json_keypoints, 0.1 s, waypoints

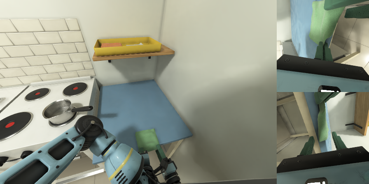R 343 -129 797, 96 26 -11, 10 5 99, 56. L 335 -32 814, 81 6 -58, -57 -11 -81, 4. Base. Head -3 40. Camera 154 -4 1402, 76 -4 -64, -5 -100 0
{"right": {"points": [227.5, -159.9, 810.4, 338.9, -130.7, 759.5, 346.6, -127.2, 835.0]}, "left": {"points": [237.6, -39.2, 883.6, 328.3, -33.1, 804.3, 341.8, -30.5, 823.4]}, "base": [0.0, 0.0, 0.000], "head": [-0.048, 0.700]}

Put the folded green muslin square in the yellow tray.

{"right": {"points": [228.5, -157.6, 807.1, 341.4, -128.7, 759.6, 347.0, -126.2, 835.3]}, "left": {"points": [238.6, -38.5, 883.9, 329.6, -32.5, 805.3, 341.2, -30.2, 821.4]}, "base": [0.1, 0.3, 0.001]}
